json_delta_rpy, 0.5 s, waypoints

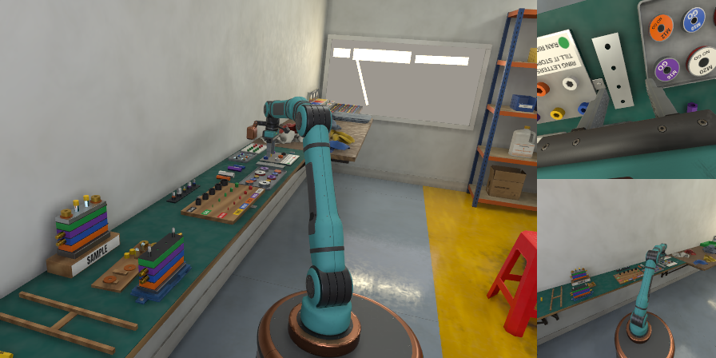R 204 -829 879, 0 1 -100, 37 93 1, 56. Base. Camera 435 1218 1442, -11 -94 -32, -99 9 6

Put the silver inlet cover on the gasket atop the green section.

{"arm": {"position": {"x": -7.3, "y": -20.9, "z": -21.8}, "rotation": {"roll": -0.3, "pitch": 0.2, "yaw": -0.8}}, "base": {"forward": -0.1, "left": -0.1, "turn_left": 0.0}}
